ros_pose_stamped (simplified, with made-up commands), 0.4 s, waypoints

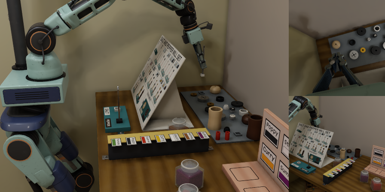R 724 207 157, 35 -1 -94, 0 -100 1, 4. Base. Camera 235 -1287 599, 13 92 -36, 99 -14 -1
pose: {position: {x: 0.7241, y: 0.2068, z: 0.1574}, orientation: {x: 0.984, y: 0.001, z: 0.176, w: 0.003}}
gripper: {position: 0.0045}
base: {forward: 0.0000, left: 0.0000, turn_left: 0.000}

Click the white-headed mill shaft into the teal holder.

pose: {position: {x: 0.6684, y: 0.1818, z: 0.2998}, orientation: {x: 0.972, y: 0.160, z: 0.173, w: -0.023}}
gripper: {position: 0.0000}
